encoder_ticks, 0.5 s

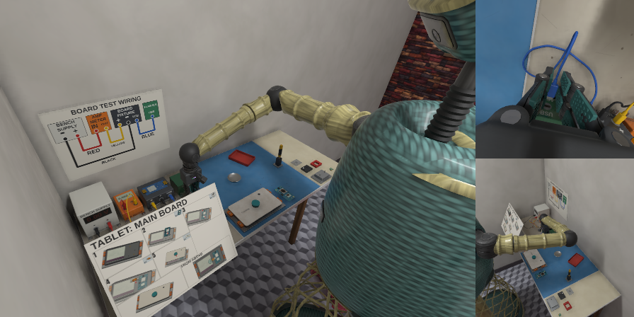R joints 78 54 81 106 75 74 -88, 705 -270 44, 4 -3 -100, 59 81 1, 16. Torso joints 759. Base. Camera 327 486 853, 18 -79 -59, -97 -25 4
2939,2657,2968,3254,2898,2891,1046,16,759,0,0,2048

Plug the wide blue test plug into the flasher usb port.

2941,2657,2968,3246,2902,2890,1038,0,759,0,0,2048
